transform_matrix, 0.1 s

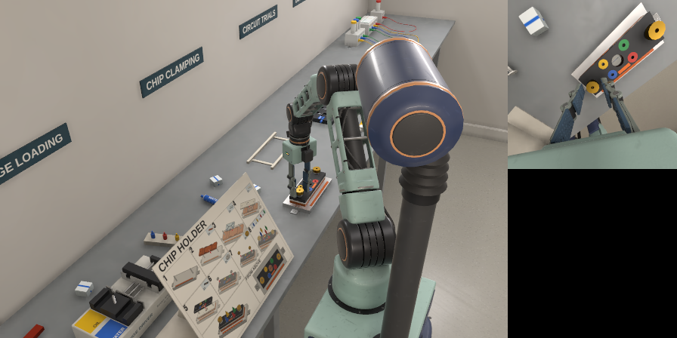R 373 -413 75, -1 0 -100, -47 -88 1, 41. Base. Camera -165 788 1011, 43 -72 -55, -87 -49 -4
matrix: 0.883 -0.469 -0.012 0.373 -0.469 -0.883 -0.004 -0.413 -0.009 0.009 -1.000 0.075; gripper: 0.041
base: 0.000 0.000 0.000

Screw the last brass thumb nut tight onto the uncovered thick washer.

matrix: 1.000 -0.008 -0.008 0.373 -0.008 -1.000 0.003 -0.413 -0.008 -0.003 -1.000 0.075
